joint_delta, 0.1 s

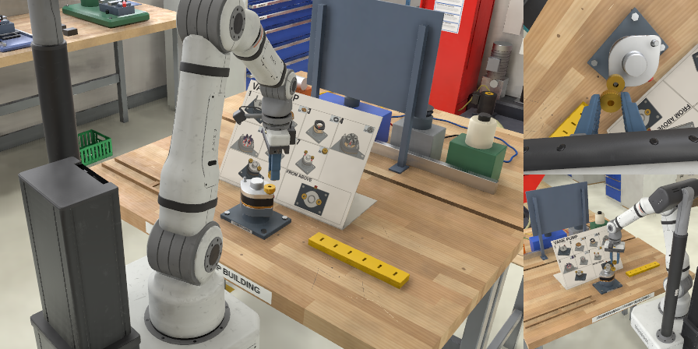R joints -22 10 120 0 51 -122, 444 153 1011, 0 0 -100, 59 81 0, 26. Torso joints 481. Base. Camera -474 -720 1675, 63 62 -47, 72 -70 3

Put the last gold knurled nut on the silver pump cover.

R430525474505497537474 B500500500
